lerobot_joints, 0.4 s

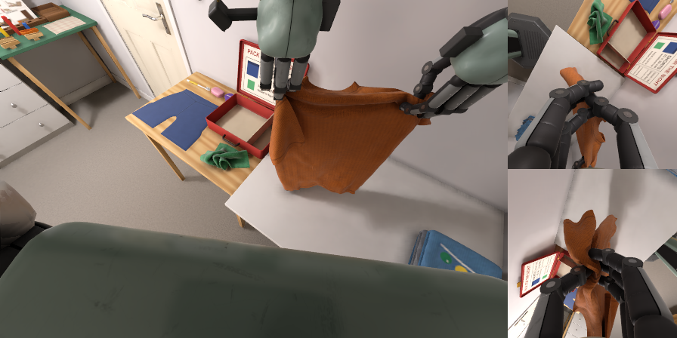R joints 159 52 -121 124 -84 34 -28, 441 -273 426, 25 1 -97, -97 -5 -25, 4, tips 0 -7 142, 23 4 143, 0 15 147, -23 7 144. L joints 152 12 -104 110 -71 42 11, 424 -2 454, 26 1 -97, 96 4 26, 0, tips 0 -2 140, 23 6 141, 0 -15 149, -23 6 142. Torso joints 743. Base. Camera 121 7 654, 50 6 -86, 12 -99 0
{"right_j1.pos": 158.6, "right_j2.pos": 51.6, "right_j3.pos": -121.4, "right_j4.pos": 123.7, "right_j5.pos": -83.6, "right_j6.pos": 33.7, "right_j7.pos": -28.0, "right_grip.pos": 3, "right_thumb_x.pos": 0.0, "right_thumb_y.pos": -6.5, "right_thumb_z.pos": 141.7, "right_index_x.pos": 23.0, "right_index_y.pos": 3.6, "right_index_z.pos": 143.1, "right_middle_x.pos": 0.0, "right_middle_y.pos": 14.8, "right_middle_z.pos": 146.7, "right_ring_x.pos": -23.0, "right_ring_y.pos": 6.5, "right_ring_z.pos": 144.2, "left_j1.pos": 151.9, "left_j2.pos": 12.3, "left_j3.pos": -103.8, "left_j4.pos": 109.7, "left_j5.pos": -70.7, "left_j6.pos": 41.7, "left_j7.pos": 11.3, "left_grip.pos": 0, "left_thumb_x.pos": 0.0, "left_thumb_y.pos": -2.1, "left_thumb_z.pos": 140.4, "left_index_x.pos": 23.0, "left_index_y.pos": 5.9, "left_index_z.pos": 141.0, "left_middle_x.pos": 0.0, "left_middle_y.pos": -15.2, "left_middle_z.pos": 149.2, "left_ring_x.pos": -23.0, "left_ring_y.pos": 5.9, "left_ring_z.pos": 141.6, "t1.pos": 743.2, "forward.pos": 0.0, "left.pos": 0.0, "turn_left.pos": 0.0}

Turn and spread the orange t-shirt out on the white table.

{"right_j1.pos": 158.8, "right_j2.pos": 51.7, "right_j3.pos": -121.3, "right_j4.pos": 124.0, "right_j5.pos": -83.6, "right_j6.pos": 33.8, "right_j7.pos": -27.9, "right_grip.pos": 0, "right_thumb_x.pos": 0.0, "right_thumb_y.pos": 8.0, "right_thumb_z.pos": 133.6, "right_index_x.pos": 23.0, "right_index_y.pos": 1.3, "right_index_z.pos": 141.7, "right_middle_x.pos": 0.0, "right_middle_y.pos": 0.0, "right_middle_z.pos": 141.4, "right_ring_x.pos": -23.0, "right_ring_y.pos": 0.8, "right_ring_z.pos": 141.6, "left_j1.pos": 152.0, "left_j2.pos": 12.4, "left_j3.pos": -103.7, "left_j4.pos": 110.0, "left_j5.pos": -70.8, "left_j6.pos": 41.8, "left_j7.pos": 11.5, "left_grip.pos": 0, "left_thumb_x.pos": 0.0, "left_thumb_y.pos": -13.3, "left_thumb_z.pos": 133.0, "left_index_x.pos": 23.0, "left_index_y.pos": 5.7, "left_index_z.pos": 141.4, "left_middle_x.pos": 0.0, "left_middle_y.pos": 6.7, "left_middle_z.pos": 140.5, "left_ring_x.pos": -23.0, "left_ring_y.pos": 5.6, "left_ring_z.pos": 141.7, "t1.pos": 743.2, "forward.pos": -2.1, "left.pos": 1.5, "turn_left.pos": -0.3}
